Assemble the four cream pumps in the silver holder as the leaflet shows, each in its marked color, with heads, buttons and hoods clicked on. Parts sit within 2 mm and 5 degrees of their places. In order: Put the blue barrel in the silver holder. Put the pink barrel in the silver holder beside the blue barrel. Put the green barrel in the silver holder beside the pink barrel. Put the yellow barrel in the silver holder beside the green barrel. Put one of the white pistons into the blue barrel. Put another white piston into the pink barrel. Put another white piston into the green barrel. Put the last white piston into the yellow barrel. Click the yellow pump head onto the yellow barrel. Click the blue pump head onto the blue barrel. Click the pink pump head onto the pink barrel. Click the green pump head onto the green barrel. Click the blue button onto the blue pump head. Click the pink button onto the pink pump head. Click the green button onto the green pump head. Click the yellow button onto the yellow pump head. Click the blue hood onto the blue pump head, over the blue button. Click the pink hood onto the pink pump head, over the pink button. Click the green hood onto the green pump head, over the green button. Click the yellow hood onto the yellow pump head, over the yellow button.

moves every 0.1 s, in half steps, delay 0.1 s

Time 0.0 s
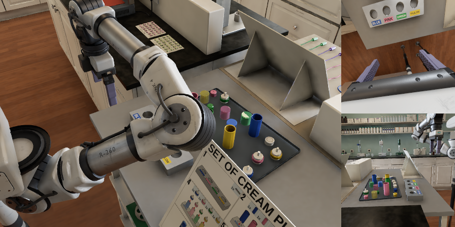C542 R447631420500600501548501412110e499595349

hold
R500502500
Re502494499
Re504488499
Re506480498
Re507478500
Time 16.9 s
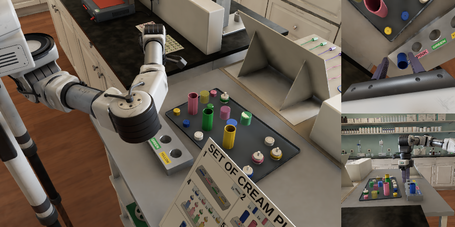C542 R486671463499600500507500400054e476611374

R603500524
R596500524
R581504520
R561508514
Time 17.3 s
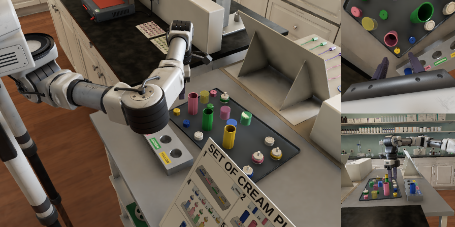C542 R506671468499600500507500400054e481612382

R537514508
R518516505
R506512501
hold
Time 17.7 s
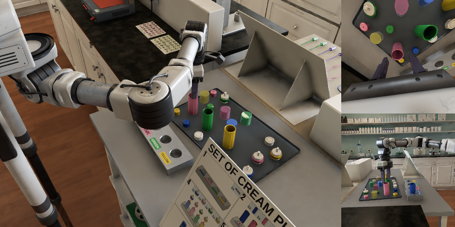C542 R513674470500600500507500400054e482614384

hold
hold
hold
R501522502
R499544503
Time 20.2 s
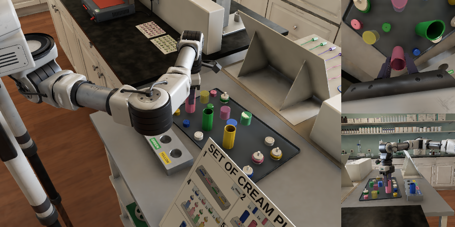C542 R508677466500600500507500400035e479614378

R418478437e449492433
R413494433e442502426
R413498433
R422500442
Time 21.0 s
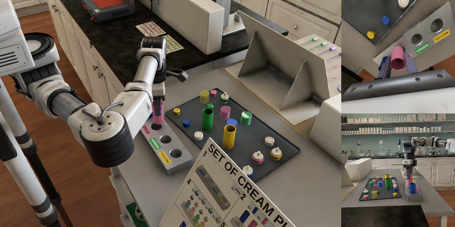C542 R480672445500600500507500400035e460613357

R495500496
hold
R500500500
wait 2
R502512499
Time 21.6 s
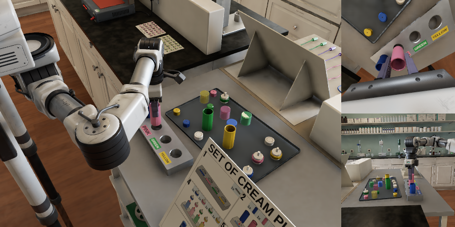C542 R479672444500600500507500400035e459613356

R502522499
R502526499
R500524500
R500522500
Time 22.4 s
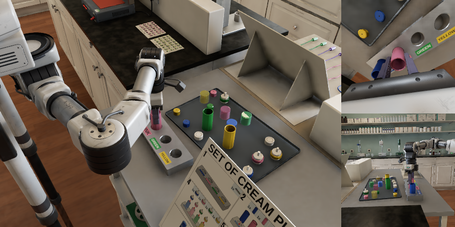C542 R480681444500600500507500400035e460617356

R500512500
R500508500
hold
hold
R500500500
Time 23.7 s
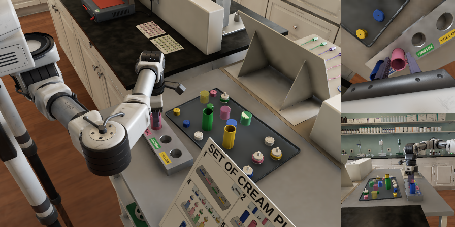C542 R480683444500600500507500400049e460617356

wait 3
R500488500
R501472502
R503450501
R508440502500500500505
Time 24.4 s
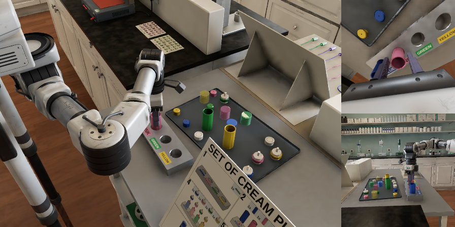C542 R480678444500600500507500400049e460615356

R523452501
R543476502
R568492504
R588498508
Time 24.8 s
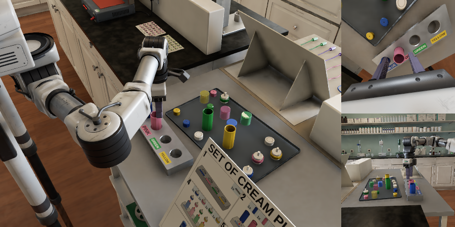C542 R486671445500600500507500400054e462612358

R602500508
R609502508
R610502509
R605502508
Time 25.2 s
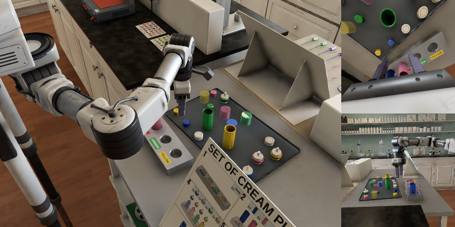C542 R506671446499600500507500400054e469613365

R587504506
R568506504
R541512503
R523516501
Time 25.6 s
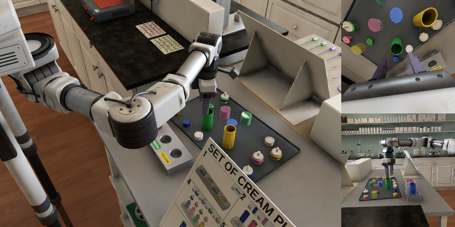C542 R522672448499600500507500400054e474614372

R507514500
hold
hold
hold
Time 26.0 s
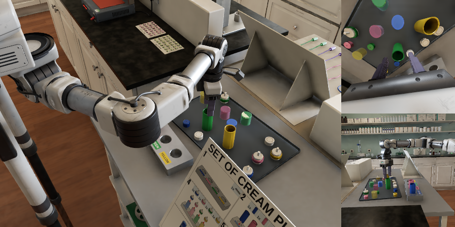C542 R524674448500600500507500400054e475615372

hold
R500522500
R498544501
R498550501
R500538500500500500471
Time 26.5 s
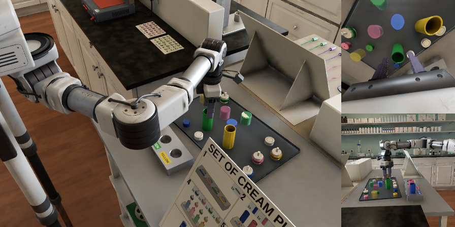C542 R524680448500600500507500400054e475618372

R500524500
R500516500
hold
hold
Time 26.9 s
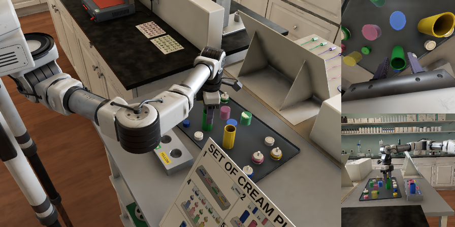C542 R524684448500600500507500400036e475620372

R500500500500500500490
R500500500500500500490
R500500500500500500490
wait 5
R493486497
R485468493
R469448483
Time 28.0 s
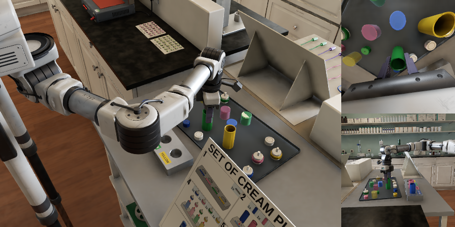C542 R523682448500600500507500400035e474618371

R450440473
R428454462
R411476454e438490438
R402494448e429500435
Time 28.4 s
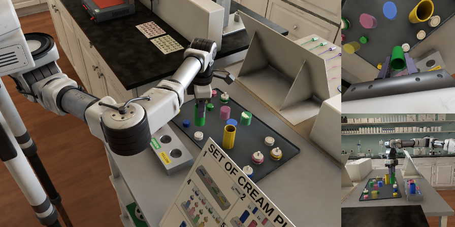C542 R512673442500600500507500400035e465613361

R402498448e426506437
R412500453e430504446
R426500463e439502457
R448502473e454498471
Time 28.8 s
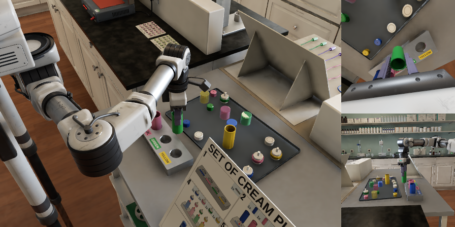C542 R494672432500600500507500400035e451614350

R467502484
R484502491
hold
hold
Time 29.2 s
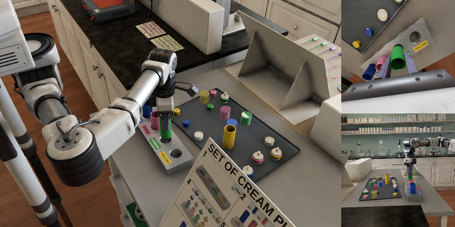C542 R488672429500600500507500400035e447614348

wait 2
R500510500
R500520500
R500526500
R500524500
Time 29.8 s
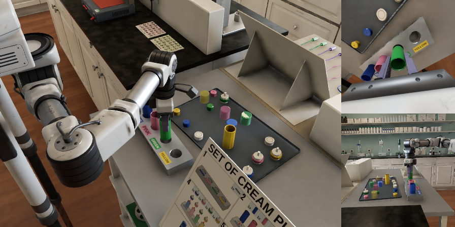C542 R488675429500600500507500400035e447615348

R500522500
R500522500
R500522500
R500520500
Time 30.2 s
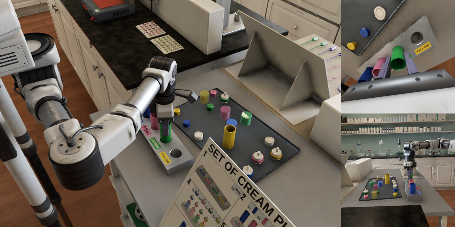C542 R488680429500600500507500400035e447617348

R500516500
R500514500
hold
hold
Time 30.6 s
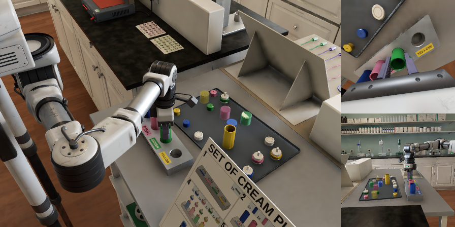C542 R488683429500600500507500400035e448619348

hold
R500502500500500500514
hold
hold
hold
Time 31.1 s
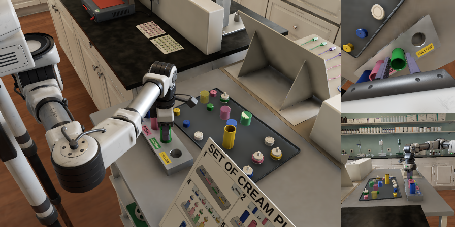C542 R488683429500600500507500400049e448619348

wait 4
R500482500
R500464500
R504444499
R512440499500500500505
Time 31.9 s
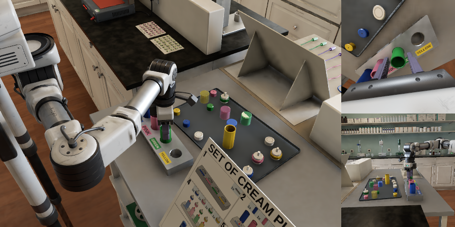C542 R488678429500600500507500400049e447615348

R533456499
R555480499
R584496496
R605500494
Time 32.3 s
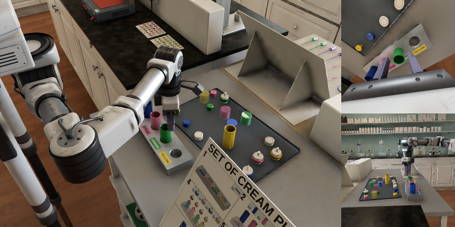C542 R495671428500600500507500400054e451613351

R618500495
R620500495
R620502495
R618502495
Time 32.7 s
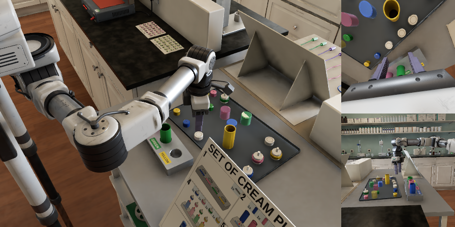C542 R519671427499600500507500400054e463614359

R601504496
R580506496
R551514497
R528518498
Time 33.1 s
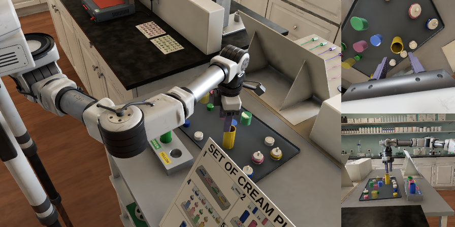C542 R537671426499600500507500400054e470615367

R510516500
hold
hold
hold
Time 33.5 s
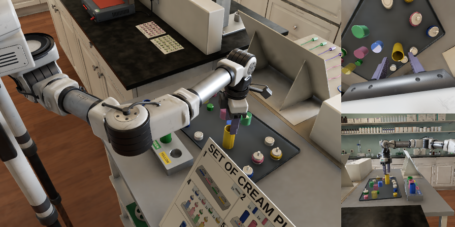C542 R539674426500600500507500400054e471616367

hold
R500522500
R501542502
R498550501
R501538502500500500471
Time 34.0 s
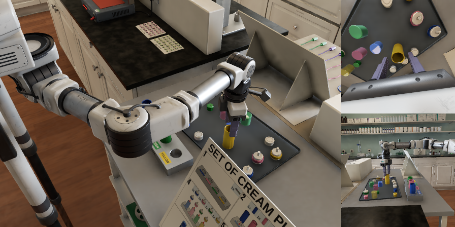C542 R540680427500600500507500400054e471619367

R500526500
R500514500
R500506500
R500502500
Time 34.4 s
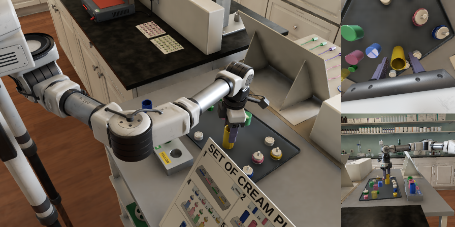C542 R539684427500600500507500400052e471621367

hold
R500500500500500500490
R500500500500500500490
R500500500500500500490
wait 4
R493484497
R482464495
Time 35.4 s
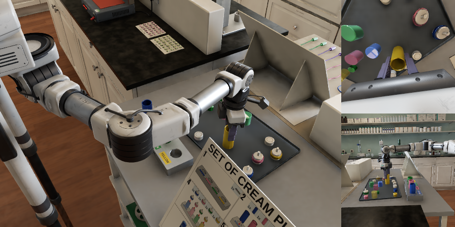C542 R539683427500600500507500400035e471620367

R459444487
R436440481
R410456472e440486444
R395480467e424494435
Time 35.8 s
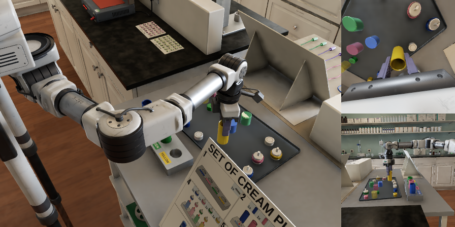C542 R530673424501600500507500400035e463615359

R386496464e418500437
R384500465
R394498468
R409502473
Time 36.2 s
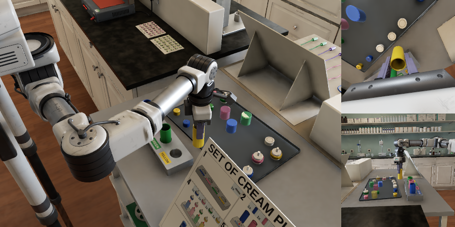C542 R508672417501600500507500400035e446615347

R436502481
R459502489
R482500495
R493500497
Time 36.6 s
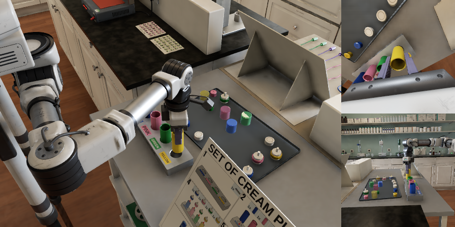C542 R496672413500600500507500400035e438615343

hold
hold
hold
R500512500
R500522500
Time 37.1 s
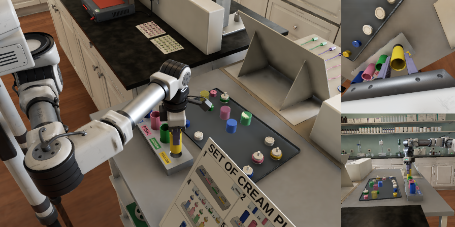C542 R496673413500600500507500400035e438615343

R500526500
R500524500
R500522500
R500522500
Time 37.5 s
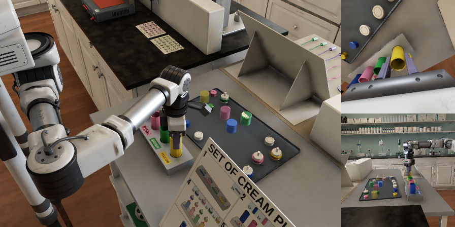C542 R496678413500600500507500400035e438617343

R501520502
R501520502
R500518500
R500514500
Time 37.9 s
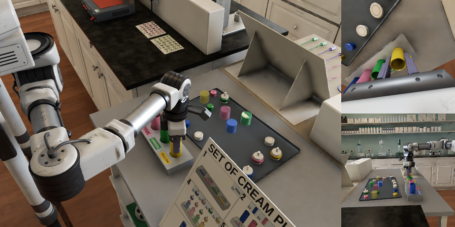C542 R496682413500600500507500400035e439619343

hold
hold
R500502500500500500514
hold
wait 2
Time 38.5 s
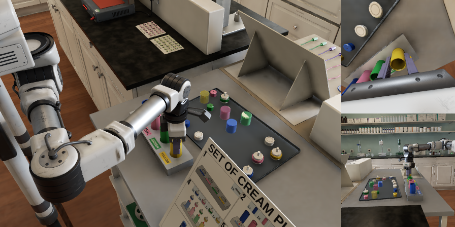C542 R496683413500600500507500400046e439620343

hold
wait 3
R500486500
R500470500
R500448500
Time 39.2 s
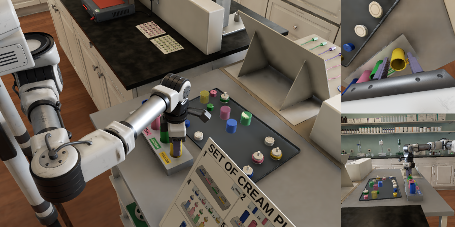C542 R496681413500600500507500400049e439618343

R503440505500498500500
R513452515500494500500
R526474531500490500500
R543492548500486500500
